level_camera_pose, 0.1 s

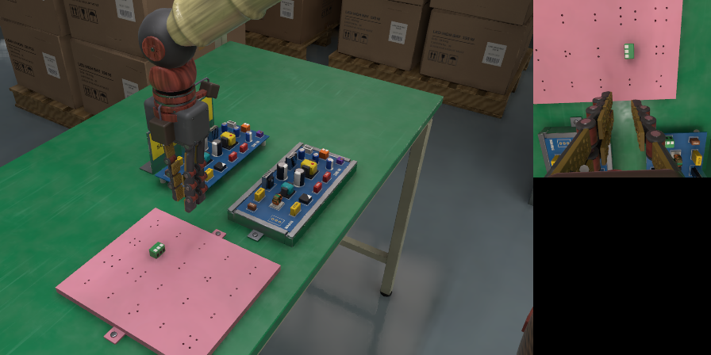R -132 553 696, 1 100 1, -85 0 53, 25. Camera 659, 1 60 80, 100 -1 0
R467638424501600501415500553025

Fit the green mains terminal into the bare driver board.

R458642415500600500415500553025
